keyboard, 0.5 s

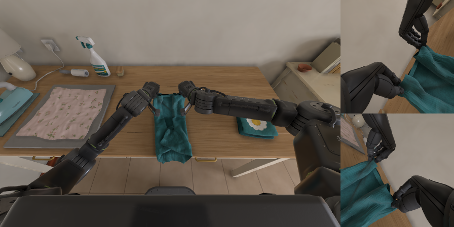R 59 433 427, -2 88 48, -47 -43 77, 0, tips 11 32 105, 18 43 106, 2 41 106, -11 38 102, -24 40 91. L -71 433 423, -2 88 47, -40 43 -81, 0, tips 12 -32 105, 18 -43 106, 4 -45 108, -10 -38 102, -24 -40 92. Base. Head 0 54. Camera 1403, 0 81 58, 100 0 0

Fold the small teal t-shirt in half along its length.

R> f1 w2 L> f1 w2 B -24 -2 0.0
